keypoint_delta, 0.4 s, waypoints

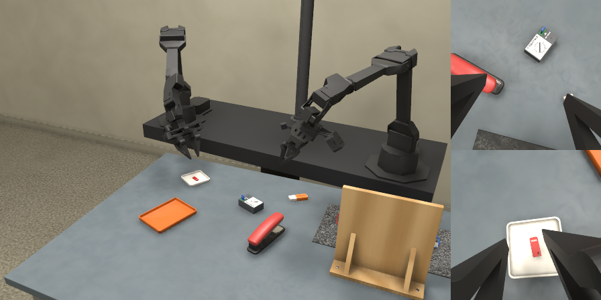R -128 677 1321, 36 81 -46, -78 0 -62, 30. L 164 567 1076, -41 91 9, 42 10 90, 66. Camera 773, -1 45 89, 100 2 0

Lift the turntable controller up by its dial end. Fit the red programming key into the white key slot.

R508524495503500504504501503 L427551525541503509501507534
